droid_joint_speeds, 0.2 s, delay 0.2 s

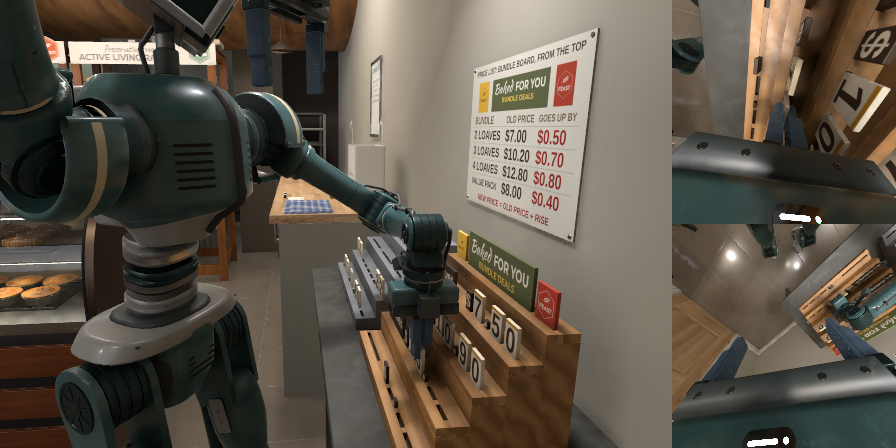R joints 144 29 -97 104 -39 98 -104, 300 -81 1343, 0 0 -100, 0 100 0, 110. L joints 48 35 -65 105 57 -96 0, 414 143 913, 0 0 -100, 87 50 0, 5. Torso joints 493. Base. Camera 571 -542 1288, -41 89 -22, 91 42 0

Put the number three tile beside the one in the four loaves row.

[0.00, 0.00, 0.00, 0.00, 0.00, 0.00, 0.00, 0.00, 0.00, 0.00, 0.00, 0.00, 0.00, 0.00, 0.00, 0.80, 0.000, 0.000, 0.000, 0.00]
